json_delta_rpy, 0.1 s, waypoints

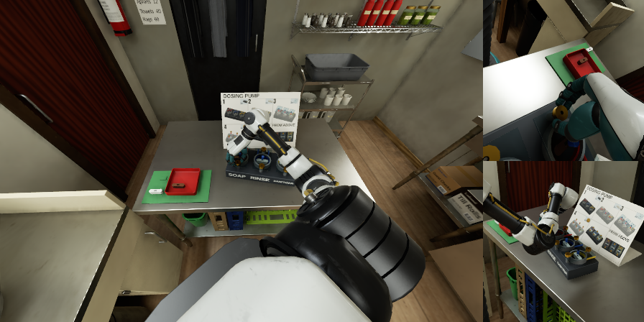R 427 -346 105, 0 0 -100, 23 97 0, 22, tips 15 28 124, 24 64 125, 6 65 125, -10 42 56, -22 42 51. Base. Head -40 50. Camera 52 -54 682, 49 -41 -77, -64 -77 0

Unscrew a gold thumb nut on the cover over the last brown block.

{"arm": {"position": {"x": -1.3, "y": -1.3, "z": 0.6}, "rotation": {"roll": 0.3, "pitch": -0.5, "yaw": -37.4}, "grip": 0.36, "thumb": {"thumb_x": 0.5, "thumb_y": -5.0, "thumb_z": -0.1}, "index": {"index_x": -1.0, "index_y": 8.0, "index_z": 0.0}, "middle": {"middle_x": 0.0, "middle_y": 7.0, "middle_z": 0.0}, "ring": {"ring_x": 0.0, "ring_y": -1.0, "ring_z": 6.0}, "little": {"little_x": 0.0, "little_y": -1.0, "little_z": 3.0}}, "head": {"pan": 0.7, "tilt": 0.1}}
